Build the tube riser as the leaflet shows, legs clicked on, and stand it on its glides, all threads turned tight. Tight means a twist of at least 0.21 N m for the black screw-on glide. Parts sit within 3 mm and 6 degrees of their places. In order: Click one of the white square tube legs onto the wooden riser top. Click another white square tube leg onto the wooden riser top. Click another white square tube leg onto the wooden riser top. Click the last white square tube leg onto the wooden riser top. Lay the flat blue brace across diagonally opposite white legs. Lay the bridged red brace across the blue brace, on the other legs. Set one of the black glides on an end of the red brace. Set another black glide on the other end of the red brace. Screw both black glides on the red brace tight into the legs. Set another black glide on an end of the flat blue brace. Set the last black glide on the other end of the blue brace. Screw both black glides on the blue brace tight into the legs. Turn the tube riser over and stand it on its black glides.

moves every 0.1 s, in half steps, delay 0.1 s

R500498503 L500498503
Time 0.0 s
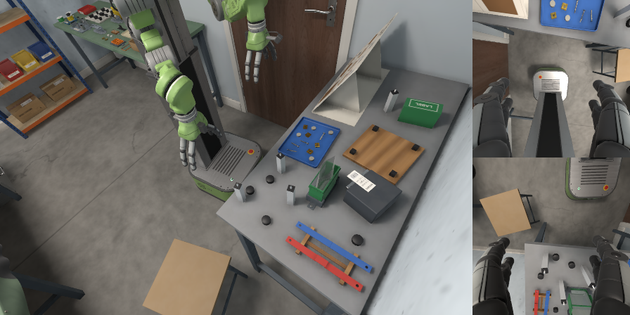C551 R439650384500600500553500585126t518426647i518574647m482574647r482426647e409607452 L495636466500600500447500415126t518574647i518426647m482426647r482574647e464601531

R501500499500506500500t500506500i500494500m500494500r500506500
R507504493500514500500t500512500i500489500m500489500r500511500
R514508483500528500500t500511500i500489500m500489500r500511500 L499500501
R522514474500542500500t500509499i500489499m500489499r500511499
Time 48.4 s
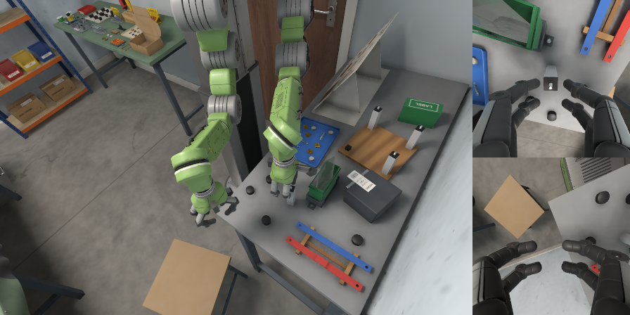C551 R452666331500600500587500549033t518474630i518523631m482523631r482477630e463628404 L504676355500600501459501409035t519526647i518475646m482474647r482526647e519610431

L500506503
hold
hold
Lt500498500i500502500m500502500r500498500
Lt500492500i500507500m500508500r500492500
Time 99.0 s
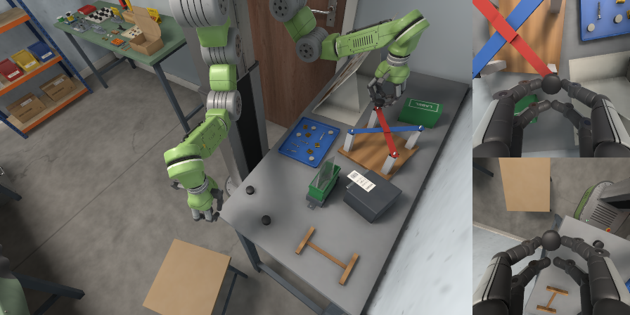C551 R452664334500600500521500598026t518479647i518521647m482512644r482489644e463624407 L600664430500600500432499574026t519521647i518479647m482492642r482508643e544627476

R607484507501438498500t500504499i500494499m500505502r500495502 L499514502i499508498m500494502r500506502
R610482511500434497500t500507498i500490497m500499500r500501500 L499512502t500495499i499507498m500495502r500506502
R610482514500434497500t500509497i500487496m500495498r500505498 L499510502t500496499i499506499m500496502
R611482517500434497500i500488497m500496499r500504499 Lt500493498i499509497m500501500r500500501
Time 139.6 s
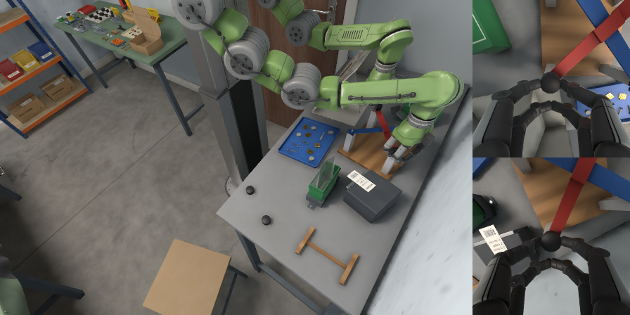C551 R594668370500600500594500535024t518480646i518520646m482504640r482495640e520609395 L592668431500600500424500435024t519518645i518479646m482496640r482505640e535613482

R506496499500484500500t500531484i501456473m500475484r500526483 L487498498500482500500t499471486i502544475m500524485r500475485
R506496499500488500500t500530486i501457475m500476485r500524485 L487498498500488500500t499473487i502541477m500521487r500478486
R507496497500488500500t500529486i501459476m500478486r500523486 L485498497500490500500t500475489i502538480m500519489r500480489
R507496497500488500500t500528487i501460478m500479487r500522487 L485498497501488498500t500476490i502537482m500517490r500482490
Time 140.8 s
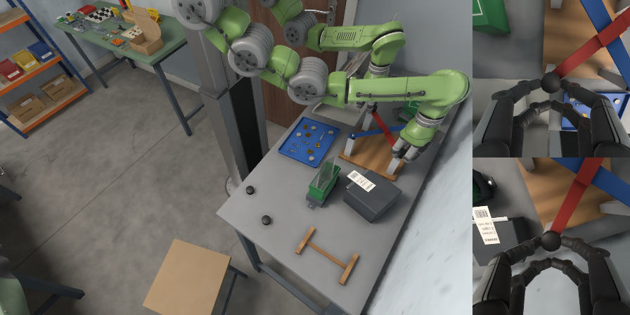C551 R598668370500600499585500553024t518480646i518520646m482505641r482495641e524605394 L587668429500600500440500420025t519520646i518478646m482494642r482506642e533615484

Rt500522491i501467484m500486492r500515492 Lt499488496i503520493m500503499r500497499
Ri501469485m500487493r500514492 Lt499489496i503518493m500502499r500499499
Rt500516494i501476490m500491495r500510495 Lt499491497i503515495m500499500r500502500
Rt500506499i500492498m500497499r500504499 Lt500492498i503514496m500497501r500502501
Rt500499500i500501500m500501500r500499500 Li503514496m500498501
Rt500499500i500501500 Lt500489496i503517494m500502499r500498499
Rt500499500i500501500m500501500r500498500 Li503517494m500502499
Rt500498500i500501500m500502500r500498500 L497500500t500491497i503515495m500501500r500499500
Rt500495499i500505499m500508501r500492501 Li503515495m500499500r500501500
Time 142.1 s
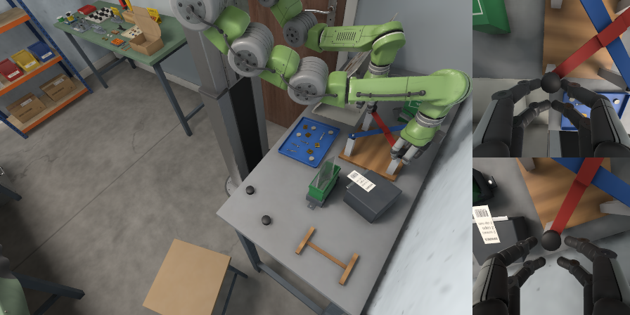C551 R598668370500600499585500553043t519471646i518530646m482520644r482480645e524604394 L587668429500600500440500420026t519520647i518478647m482493643r482508642e533615484

R494486498m500505501r500496501 Lt499491497i503516495
R490476498501498498500 Li503515495m500499500r500501500
R473466493500496500500 Lt500489496i503518493m500502499r500498499
R454460485500492500500r500499500 Lt500487496i503520492m500505498r500495498
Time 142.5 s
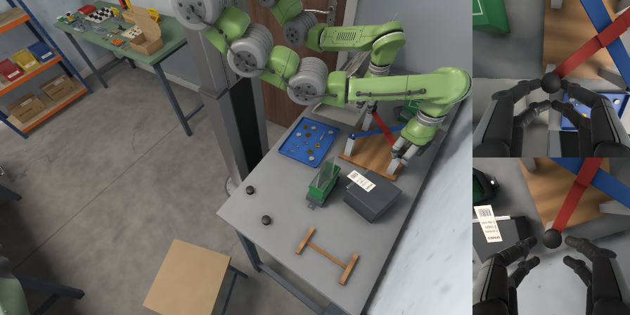C551 R598666369500600500584500554042t519471646i518529647m482528646r482472647e524605394 L587668429500600500440500420026t518520647i518478647m482493642r482508643e533615484

R430460475500486500500 Lt500486495i503522491m500506497r500494497
R408466467502480501500 Li503522492
R393474464500474503500 Li503521492
R387478462500470503500 Lt500487495i503520492m500504498r500496498
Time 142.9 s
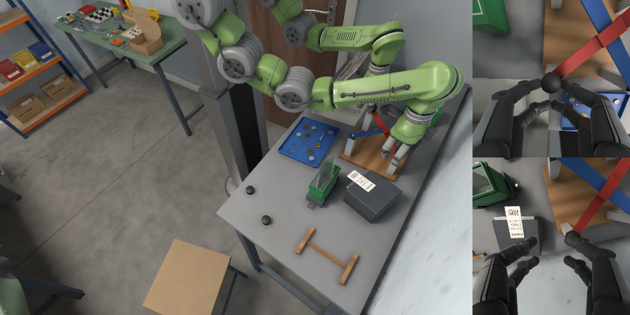C551 R585658365501600500579499561042t519471646i518529647m482529646r482471647e514611393 L587668429500600499440499420025t518520647i518478646m482494642r482507642e533615484

R384482463499468502500 Li503520493m500504499
R385484466499468502500 Li503520493
R383486464500466503500 Lt500486495i503522492m500505498r500495498
R385488466500466503500 Li503522492
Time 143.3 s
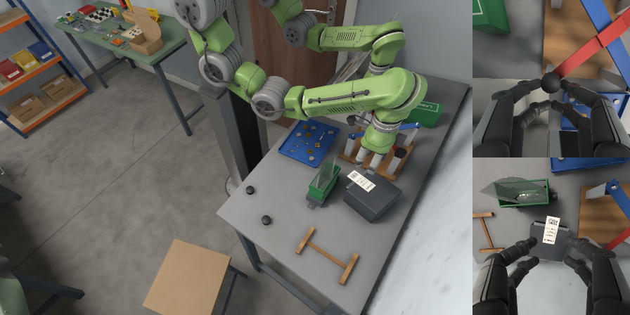C551 R562654357501600499564500577042t519471646i518529647m482529646r482471647e498615394 L587668429500600500440500420025t518520646i518478646m482494642r482507642e533615484

R382492466500468503500 Lt500487495i503521492m500504498r500496498
R383496469500468503500 Lt500487496i503520493r500496499
R383502469500468503500 Lt500488496i503520493m500503499r500497499
R384510470499466502500 Li503520493
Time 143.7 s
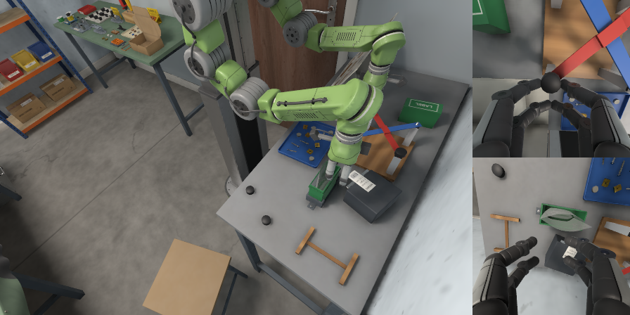C551 R539652350501600500545499589042t519471646i518529647m482529646r482471647e483615397 L587668429500600500440500420025t518520646i518478646m482494642r482507642e533615484

R383520472499466502500 Li503519493m500502499r500497499
R386530474499468502500 Lt499489496i503518493m500501499r500499499
R391544477500468503500 Lt499490497i503517494r500499500
R396554478500468503500 Li503516495m500500499
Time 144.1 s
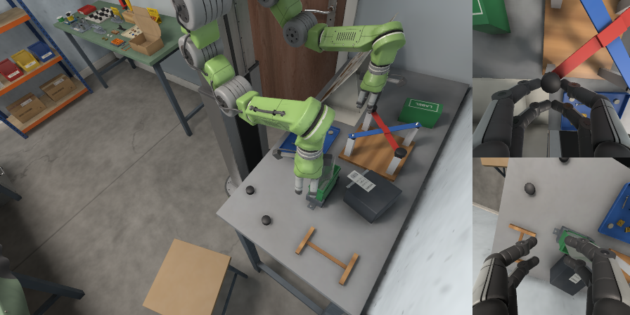C551 R516656344501600500523500597042t519471646i518529647m482529646r482471647e471616404 L587668429500600500440500420026t518520647i518478646m482494642r482507642e533615484

R406568481499468502500 Lt500489496i503518493m500502499r500498499
R418576484499468502500 Li503519493
R436578490499472502500 Li503518493
R451572493497476500500 Lt500488496i503519493m500503499r500497499
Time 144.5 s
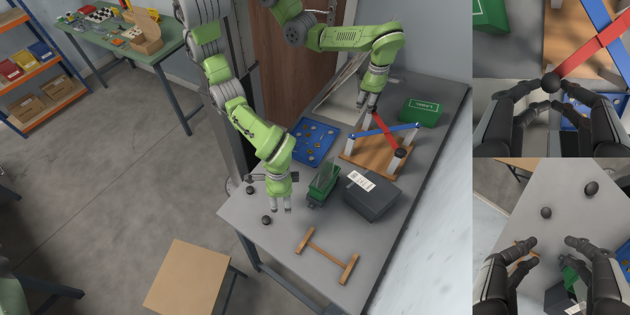C551 R497669340501600501501499600042t519471646i518529647m482529646r482471647e466620409 L587668429500600500440500420026t518520647i518478646m482493642r482507642e533615484

R469556495497482500500 Li503521492m500504498r500496498
R482538497499488502500 Lt500487495i503521492m500505498r500495498
R493518500 Li503521492r500496498
Li503520493m500504499
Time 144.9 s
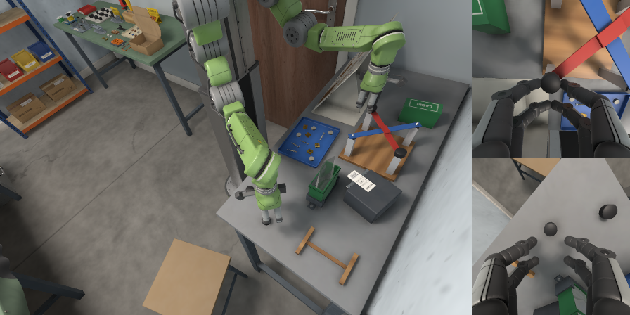C551 R490682339500600501486499599042t519471646i518529647m482529646r482471647e465623411 L587668429500600500440500420025t518520646i518478646m482494642r482507642e533615484

R498500503498500499500 Lt500488496i503521493
Li503521493
Li503520493
Lt500489496i503519493m500502499r500498499
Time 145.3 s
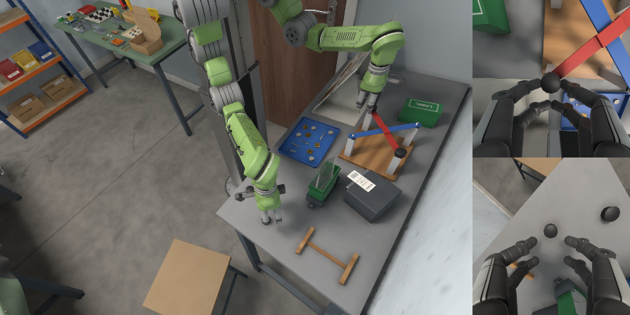C551 R490682339500600500486500599042t519471646i518529647m482529646r482471647e465623412 L587668429500600500440500420026t518519646i518478647m482494642r482507642e533615484

R500504500 Li503518493m500501499r500499499
R500512500 Lt500490497i504517494m500501500r500499500
R499524502 Li504518494
R499534502 Lt499489496i504520493m500503499r500497499
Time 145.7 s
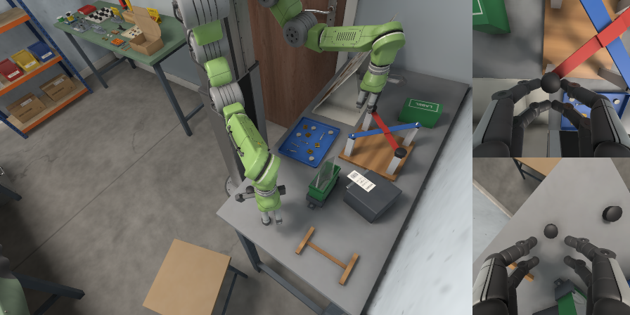C551 R490685339500600500486500599042t519471646i518529647m482529646r482471647e465624412 L587668429500600500440500420026t519520647i518478647m482494642r482508643e533615484

R500544503 Li504519493m500502499
R500546500 Lt500490497i504517494m500501499r500499499
R499540502 Lt500491497i504516494m500499500
R497532500 Li504516494r500501500
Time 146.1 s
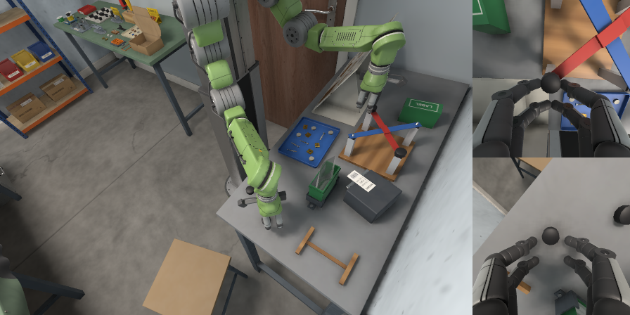C551 R490694339500600500486500599042t519471646i518529647m482529646r482471647e465626411 L587668429500600500440500420026t518520647i518478647m482493642r482508642e533615484

R499520502 Lt500490497i504517494m500501500r500499500
R499512502 Lt500489496i504519493m500503499r500497499
Lt500487496i504521492m500505498r500495498
Li504521493
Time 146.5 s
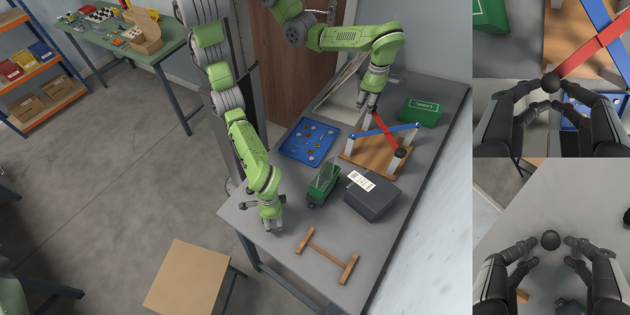C551 R490697339500600500486500599042t519471646i518529647m482529646r482471647e465626411 L587668429500600500440500420026t518520647i518478646m482494642r482507642e533615484

Lt500488496i504520493m500503499r500497499
Lt500490497i504518494m500501500r500499500
Rt500502500i500497500m500498500r500503500 Lt500493497i504514495m500498501r500503501
Rt500508500i500495500m500495500r500505500 Lt499494498i504512496m500496501r500504501
R499496502t500509500i500495500 Li504511497m500495502r500505502
R499498502t500504500i500495500m500495500r500505500 Li504513496m500498501r500502501
Rt500503500i500495500m500496500r500505500 Lt500489496i504519493m500505498r500495498
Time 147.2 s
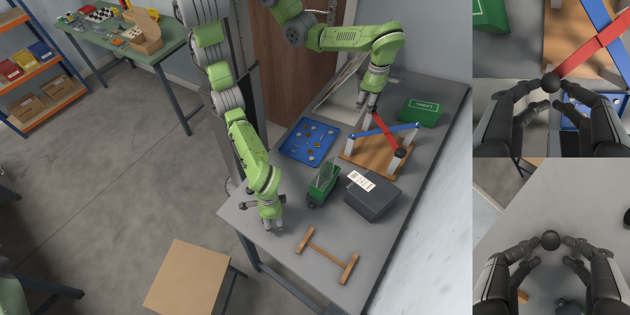C551 R490697339500600500486500599031t519477646i518525647m482525646r482475647e465626411 L587668429500600500440500420026t518520647i518478647m482491643r482510643e533615484

Rt499500500i500499500m500496500r500505500 Lt500485495i503524491m500511495r500489495
R497496500t500517494i500476491m500477491r500523491 Li503523491
R494488501500502500500t500533483i500456474m500458475r500542475 Li503523491m500506497
R488478499500504500500t500539476i500448462m500453465r500546465 Lt500488496i503520493m500503499r500496499
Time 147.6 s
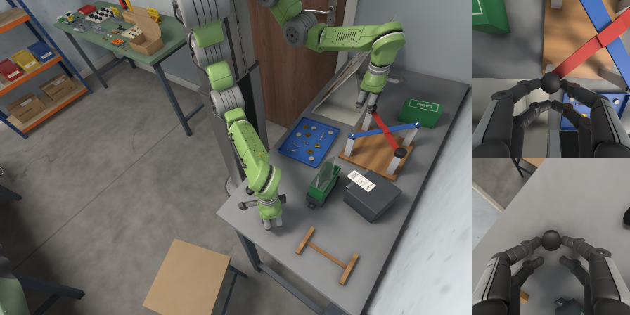C551 R490697339500600500486500599027t518479646i518522647m482517645r482483645e465626411 L587668429500600500440500420025t518519647i518478646m482494642r482507642e533615484

R470472498500510500500t500533481i500454470m500473481r500527481 Lt500490497i503518494m500501500r500499500
R447472495500516500500t500529486i500458477m500478489r500522488 Lt500491497i503515495m500499501r500501501
R423478492500526500500t500524490i500465483m500485494r500515493 Lt500493498i503513496m500497501r500503501
R403484488500534500500t500521492i500468486m500488495r500512495 Lt500494498i503511497m500495501r500505501
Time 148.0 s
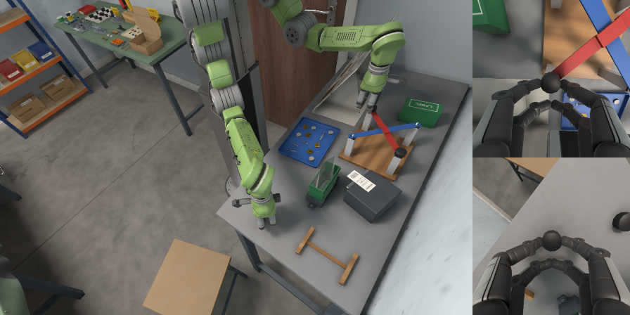C551 R484692338500600500493500600024t518482645i518521646m482505640r482495640e465625413 L587668429500600500440500420026t518520647i518478647m482494643r482507643e533615484

R388488485500538503500t500518493i500472489m500492496r500509496 Lt500495499i503509498m500494502r500506502
R381492485500538503500t500514495i500479492m500497499r500504499 Li502509498
R381494485502538501500t500511497i500484495m500502501r500499501 Lt500492498i502514496m500502500r500498500
R381494485500540500500t500509498i500487496m500505502r500496502 Lt500489496i502518494m500507497r500493497
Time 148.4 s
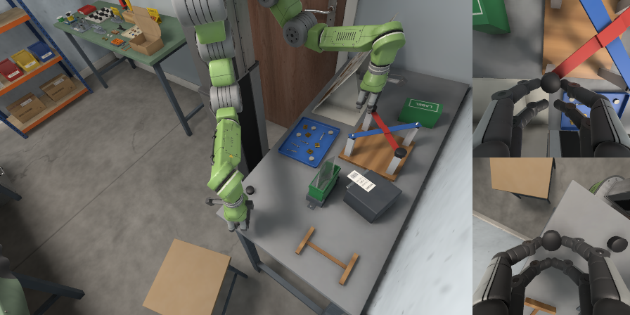C551 R460689335501600500521500598025t518480646i518522646m482506642r482494642e464625411 L587668429500600500440500420027t518520647i518477647m482488645r482513645e533615484

R379492484499540502500t500507498i500490497m500506502r500494502 Lt500490497i502516495m500506498r500494498
R380494487500540503500t500506498i500492498m500507502r500493502 Lt500492498i502513496m500501500r500499500
R380494487500540503500t500505498i500494498m500507502r500493502 Lt500494498i502511497m500496502r500504502
R380494487500540503500i500495499m500506502r500494502 Lt500495499i502509498m500494502r500506502
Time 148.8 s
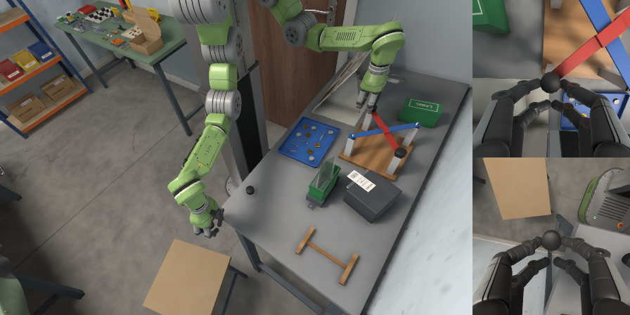C551 R436688331501600500548499588026t518479647i518522647m482513644r482488644e460624403 L587668429500600500440500420026t518519647i518477647m482493643r482509643e533615484

R381492485500540503500t500505499 Lt500496499i502508498m500494502r500506502
R381492485499540502500t500508497i499490497m500498499r500502499 Li502507498m500495501r500505501
R381492485499540502500t500511496i499484495m500491497r500509497 Lt500497499i501507498m500496501
R383492486500538503500t500512496i499482494m500490496r500510496 Li501506499r500503501
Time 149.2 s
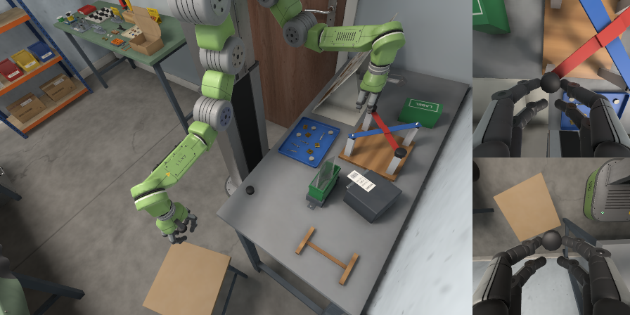C551 R414687329501600500568499574027t518480647i518523647m482517645r482484645e453623395 L587668429500600500440500420027t518520647i518477647m482487645r482514645e533615484

R394492487500534503500i499482494 Lt500495499i501509498m500501500r500499500
R412494490499530502500t500509497i499485495m500499500r500501500 Lt500492497i501514496m500506498r500494498
R434494493499522502500t500507498i499488497m500504502r500496502 Lt500491497i501517495m500509497r500491497
R458494497499514502500t500506499i499491498m500507503r500493503 Lt500493497i501515496m500505498r500495498
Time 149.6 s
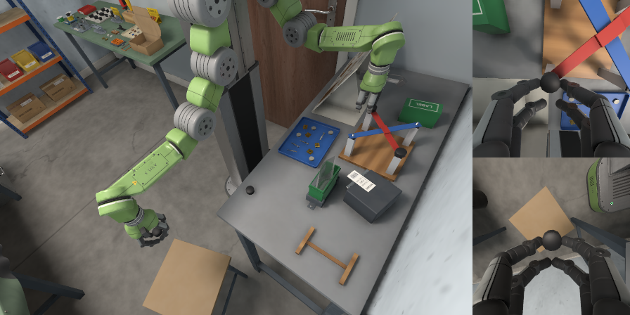C551 R393686325501600500584500555026t518481647i518522647m482508642r482493642e441619385 L587668429500600500440500420027t518519647i518476647m482486645r482515645e533615484

R480496501499508502500t500505498i499492498m500507502r500493502 Lt500495498i501512496m500499500r500501500
R494498501t500504499i499493498m500506502r500494502 Lt500496498i501510497m500496501r500504501
Ri499494498r500495501 Lt500496499i501509498m500495502r500505502
Ri499494499m500503501 Lt500494498i501511497m500499501r500501501
